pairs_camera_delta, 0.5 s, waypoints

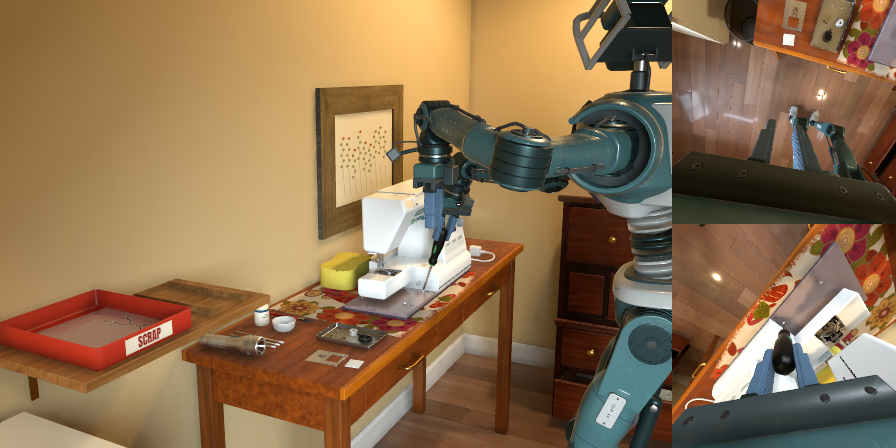R 291 32 1888, -23 90 37, -89 -4 -46, 25. L 197 -6 1380, 1 98 22, 49 -20 85, 24. Base. Camera 1382, -2 -98 -21

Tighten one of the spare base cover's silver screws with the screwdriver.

R: position x=+1 y=-1 z=+1 rotation rx=+14.1 ry=-55.7 rz=-23.0 grip=-25 | L: position x=+0 y=+0 z=+0 grip=+1 | base forward=-1 left=-1 turn_left=+0.0
